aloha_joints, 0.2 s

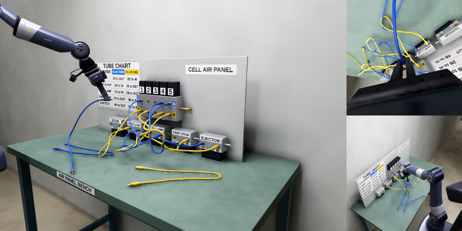R joints 25 24 86 -1 44 3, 535 -221 248, 39 -19 -90, 46 89 1, 12. Torso joints 548. Base. Camera -157 -1149 390, 77 61 -20, 62 -78 -1
[0.431, 0.426, 1.507, -0.019, 0.760, 0.055, 0.11, 0.548, 0.000, 0.000, 0.000]

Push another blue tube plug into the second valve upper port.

[0.503, 0.565, 1.270, 0.166, 0.873, -0.365, 0.00, 0.548, 0.000, 0.000, 0.000]
